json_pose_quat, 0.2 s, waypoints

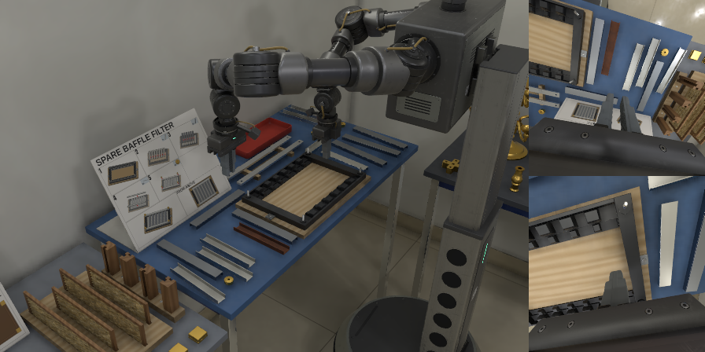R 399 -1 938, -3 0 -100, -7 -100 0, 0. L 460 462 1098, 0 0 -100, 4 100 0, 14. Base. Camera -398 1517 1949, 48 -69 -54, -82 -57 -1
{"right": {"position": [0.399, -0.001, 0.938], "rotation": [0.001, 0.999, -0.035, -0.017], "gripper": 0.000}, "left": {"position": [0.460, 0.462, 1.098], "rotation": [0.001, -0.018, -1.000, 0.002], "gripper": 0.014}, "base": [0.000, 0.000, 0.000]}

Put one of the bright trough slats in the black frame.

{"right": {"position": [0.399, -0.028, 0.951], "rotation": [0.001, 0.999, -0.048, -0.011], "gripper": 0.038}, "left": {"position": [0.460, 0.460, 1.099], "rotation": [0.001, -0.018, -1.000, 0.001]}}
